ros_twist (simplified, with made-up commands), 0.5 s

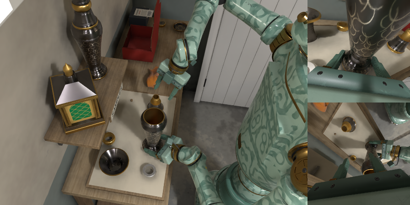R 454 -127 1051, 30 13 -95, -87 45 -21, 60. L 472 -15 835, 80 -41 -43, -45 -89 0, 80. Base. Camera 397 535 1816, 9 -61 -78, -98 -17 2

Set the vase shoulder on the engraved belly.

right_twist: {linear: {x: 0.003, y: -0.079, z: -0.084}, angular: {x: -0.66, y: -0.49, z: 1.68}}
right_gripper: {position: 0.060}
left_twist: {linear: {x: 0.000, y: 0.000, z: 0.000}, angular: {x: 0.00, y: 0.00, z: 0.00}}
left_gripper: {position: 0.070}
cmd_vel: {linear: {x: 0.000, y: 0.000}, angular: {z: 0.000}}
